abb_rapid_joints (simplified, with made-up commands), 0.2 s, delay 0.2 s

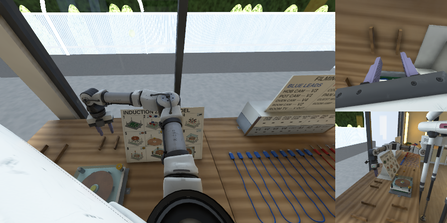R joints -24 96 -94 84 -75 89 62, 442 515 116, -13 -8 -99, 72 -69 -4, 44. Torso joints 676. Base. Camera 245 36 633, 66 32 -68, 44 -90 0
MoveAbsJ [-24.4,95.9,-93.5,84.5,-75.4,88.9,62.0], v10, fine, tool0;
g_MoveTo 44.3;
Set_torso [676.0];
Set_base [0.0,0.0,0.0];

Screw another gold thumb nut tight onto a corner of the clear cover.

MoveAbsJ [-21.7,95.1,-94.0,72.9,-74.1,92.2,51.7], v300, fine, tool0;
Set_base [0.0,-0.1,0.0];
